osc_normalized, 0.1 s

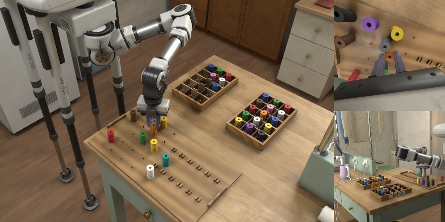R 591 -46 966, 0 0 -100, 86 51 0, 24. Base. Camera 1236 -663 1874, -50 53 -69, 73 69 1

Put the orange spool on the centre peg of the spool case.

[0.000, 0.000, 0.098, 0.000, 0.000, 0.000, 0.99, 0.000, 0.000, 0.000]
